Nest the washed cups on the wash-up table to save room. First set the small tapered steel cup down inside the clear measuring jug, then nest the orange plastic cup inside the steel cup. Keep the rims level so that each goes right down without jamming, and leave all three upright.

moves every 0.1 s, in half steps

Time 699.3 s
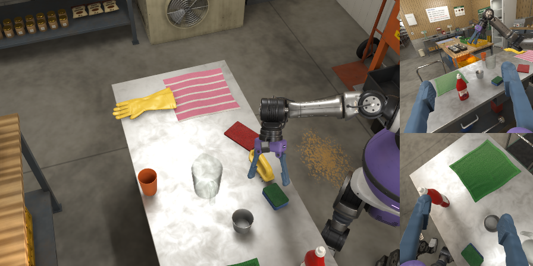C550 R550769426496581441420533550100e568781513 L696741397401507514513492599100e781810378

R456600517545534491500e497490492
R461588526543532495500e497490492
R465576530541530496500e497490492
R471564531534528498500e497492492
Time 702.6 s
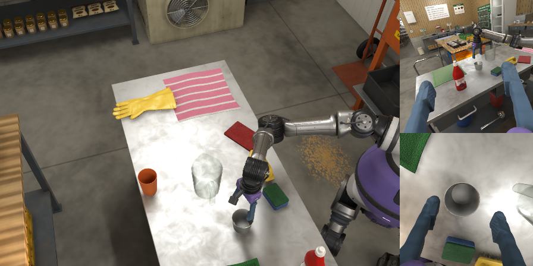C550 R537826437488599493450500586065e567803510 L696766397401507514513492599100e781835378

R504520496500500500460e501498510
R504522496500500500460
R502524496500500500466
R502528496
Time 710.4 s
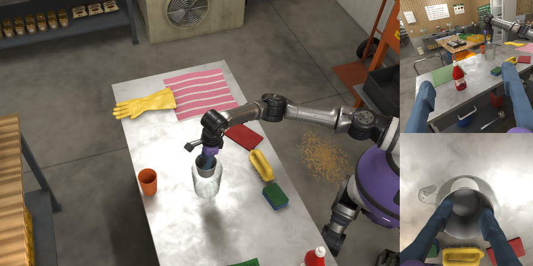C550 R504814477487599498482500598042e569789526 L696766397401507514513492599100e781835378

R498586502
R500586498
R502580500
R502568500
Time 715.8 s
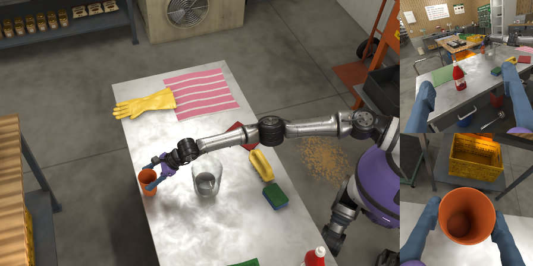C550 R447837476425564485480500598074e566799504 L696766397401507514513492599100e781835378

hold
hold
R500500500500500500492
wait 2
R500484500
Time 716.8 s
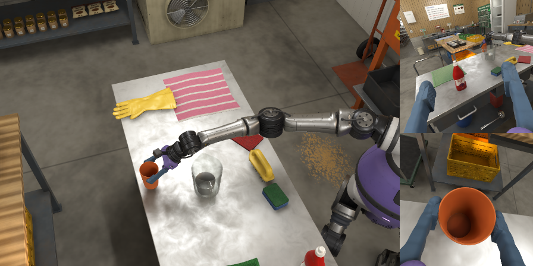C550 R450831482425564485480499598073e567797516 L696766397401507514514492599100e781835378

R536494574498500500500
R540498577
R538502575
R531516564
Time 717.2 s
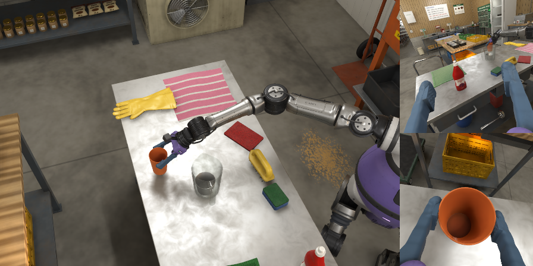C550 R458830498425564485480500598073e573787537 L696766397401507514514492599100e781835378

R523530549
R513534528
R505528509502500500523
R500516500
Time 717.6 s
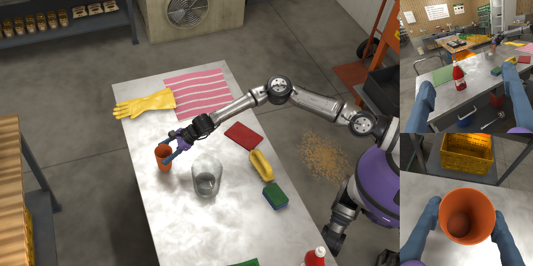C550 R461837505425564485480500598073e576782542 L696766397401507514514492599100e781835378

hold
hold
R500500500
R500500500
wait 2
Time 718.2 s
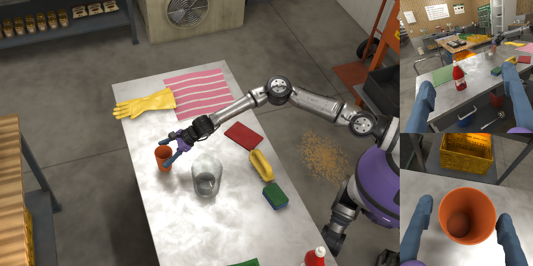C550 R461837505425564485480500598096e575783541 L696766397401507514513492599100e781835378

R504480502501500494500
R508458503501502488500
R512440503502504480500
R518436500505506472460
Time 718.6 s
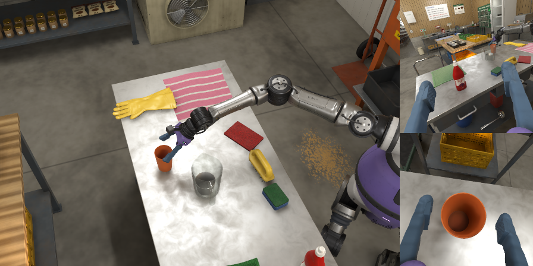C550 R463827505432572487482500598096e576782542 L696766397401507514513492599100e781835378

R524452501506506466460
R528470503506504466460
R524484503505504472500
R518490502504504480460
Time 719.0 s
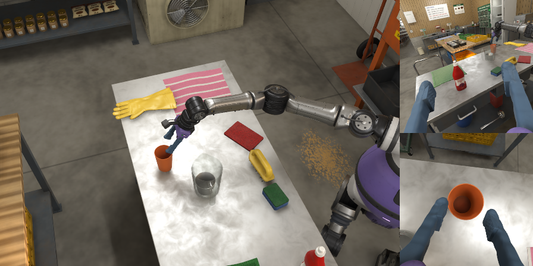C550 R468821506448585492485500599056e572788535 L696766397401507514513492599100e781835378

R510496499503502490460
R502500500500500496473
hold
hold
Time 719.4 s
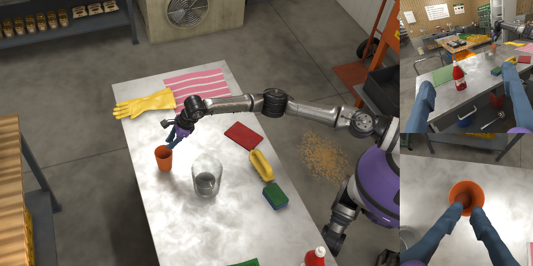C550 R469821506452588493486500599014e571789531 L696766397401507514513492599100e781835378

hold
hold
R482510498
R466524496
R465544492
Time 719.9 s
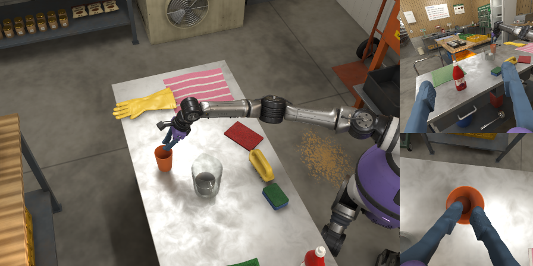C550 R465824505453588492486501599014e569791525 L696766397401507514513492599100e781835378

R472554495
R484552498502502502500
R492542499502502502528
R498526500
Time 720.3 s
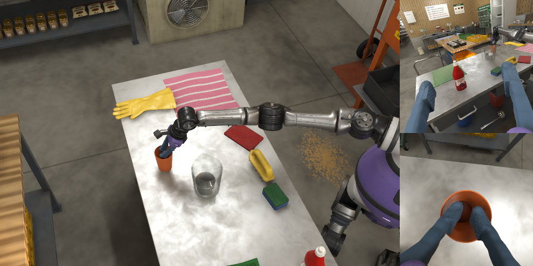C550 R462834505452587493486500599014e567794518 L696766397401507514513492599100e781835378

R500510500
R500502500
hold
hold
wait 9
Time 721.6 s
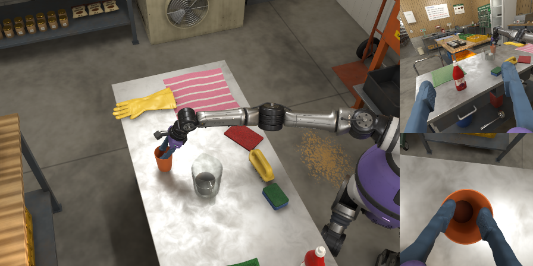C550 R462835505452587494487500599035e567795518 L696766397401507514513492599100e781835378

R500480500
R500460498
R507436495
R513418491500498500500
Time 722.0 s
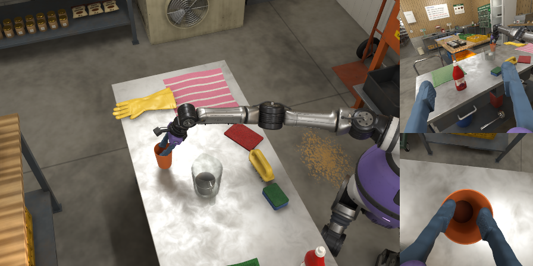C550 R462827504452587493486500599035e567792518 L696766397401507514513492599100e781835378

R517408492
R519408488
R528412481
R537418474
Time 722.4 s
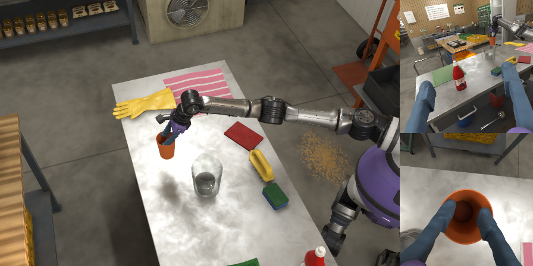C550 R467807501452587493486500599035e567787519 L696766397401507514513492599100e781835378

R550430465500498500500
R563448456
R571468453500496500500
R572482451
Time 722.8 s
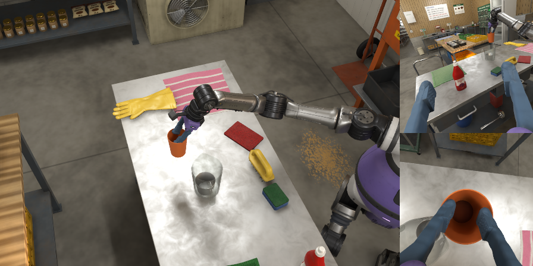C550 R480795493451587493484500599035e569787527 L696766397401507514514492599100e781835378

R559494460
R541500470498498498500
R522502484
R507502495500498498500
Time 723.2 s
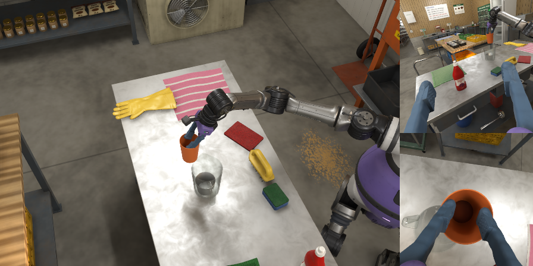C550 R489794486451587492483500599035e571786533 L696766397401507514514492599100e781835378

hold
hold
hold
hold
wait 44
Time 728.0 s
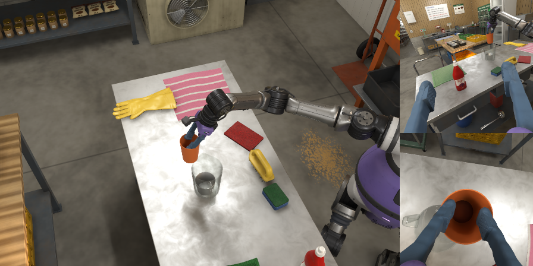C550 R490794486452587492483500598035e571787532 L696766397401507514513492599100e781835378

R515500492
R532502479
R548504469
R556512464
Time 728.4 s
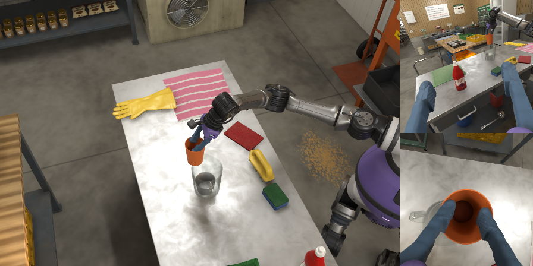C550 R496795482452587492483500598035e572786535 L696766397401507514513492599100e781835378

R548536469
R530558479
R513572489
R504578496e512492523
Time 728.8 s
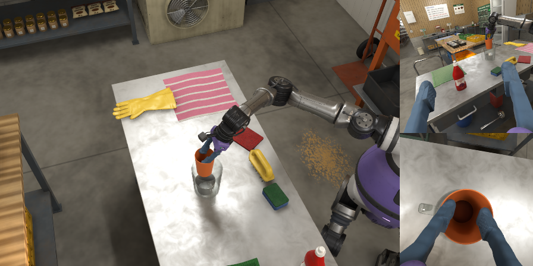C550 R503806477452587492483499598035e576783542 L696766397401507514514492599100e781835378

R502574500e510498519
R500566502
R500562502
R500560500
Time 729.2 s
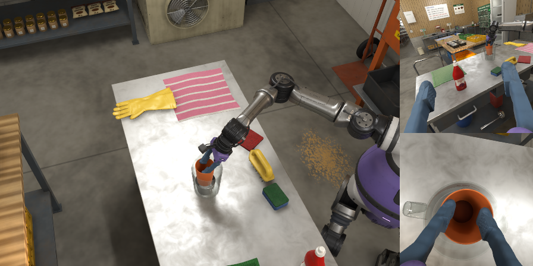C550 R503822477452587492482500598035e578782545 L696766397401507514513492599100e781835378

R500552500
R500544500
R500534500
R500526500
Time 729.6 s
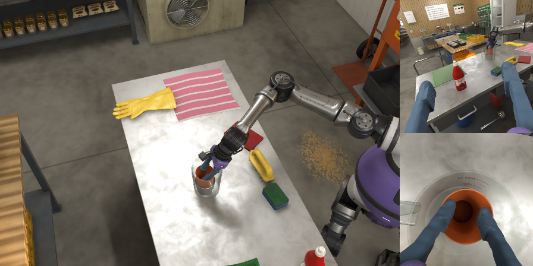C550 R503832477452587492483500598035e578782545 L696766397401507514513492599100e781835378

R500514500
R500504500
hold
R500500500500500500490
R500500500500500500490
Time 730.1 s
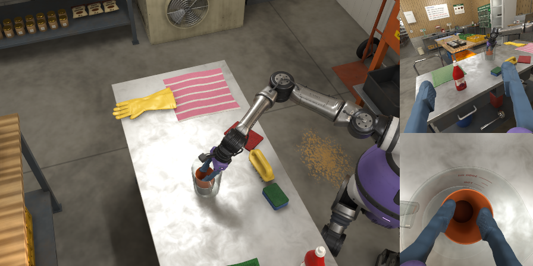C550 R503833477452587492482500598035e578782545 L696766397401507514513492599100e781835378

R500500500500500500490
R500500500500500500490
R500500500500500500489
hold
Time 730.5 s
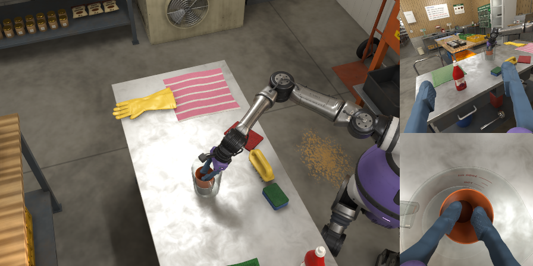C550 R503833477452587492482500598014e578782545 L696766397401507514513492599100e781835378

hold
hold
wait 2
R500484500
R500464500
